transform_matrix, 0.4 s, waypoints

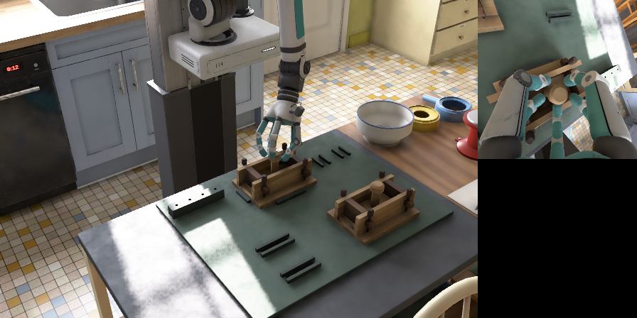R 450 -56 113, 35 -53 -77, -92 -33 -20, 46, tips 0 -31 147, 30 -10 147, 18 25 146, -18 25 146, -30 -9 147. Base. Camera 1406 -825 956, -68 46 -57, 57 82 -2
matrix: 0.156 -0.922 0.354 0.450 -0.783 -0.334 -0.525 -0.056 0.603 -0.195 -0.774 0.113; gripper: 0.046; thumb: 0.000 -0.031 0.147; index: 0.030 -0.010 0.147; middle: 0.018 0.025 0.146; ring: -0.018 0.025 0.146; little: -0.030 -0.009 0.147
base: 0.000 0.000 0.000

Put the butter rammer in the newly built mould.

matrix: 0.155 -0.922 0.355 0.444 -0.783 -0.334 -0.525 -0.044 0.603 -0.197 -0.773 0.177; gripper: 0.053; thumb: 0.000 -0.035 0.147; index: 0.033 -0.010 0.147; middle: 0.020 0.028 0.146; ring: -0.020 0.028 0.146; little: -0.033 -0.011 0.147
base: -0.001 0.000 0.000
